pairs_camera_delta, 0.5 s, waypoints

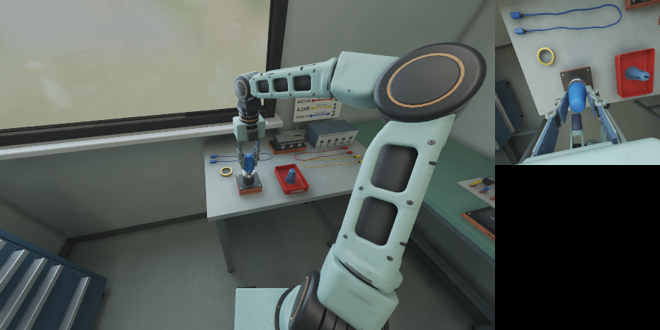R 5 -13 649, 0 74 68, 96 -19 21, 39. Camera 1438, 0 -74 -68

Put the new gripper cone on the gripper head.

position x=+0 y=+1 z=+1 rotation rx=+0.1 ry=-0.2 rz=+0.1 grip=-13
